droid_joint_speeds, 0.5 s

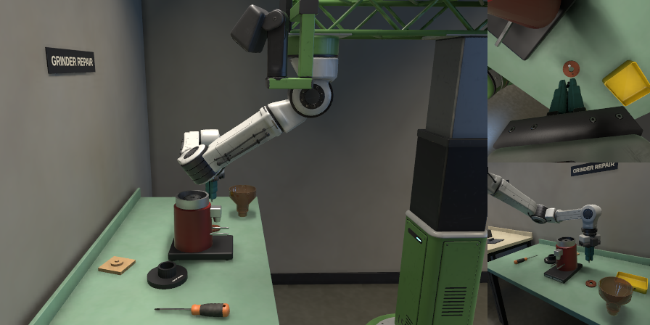R joints 4 55 80 87 -54 -96 37, 622 -391 149, 0 0 -100, 84 -55 0, 7. Torso joints 506. Base. Camera 541 1062 640, -3 -97 -24, -100 3 0

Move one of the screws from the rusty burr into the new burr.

[-0.13, 0.25, 0.01, 0.26, -0.28, -0.15, -1.91, 1.00, 0.002, 0.000, 0.000, 0.000]
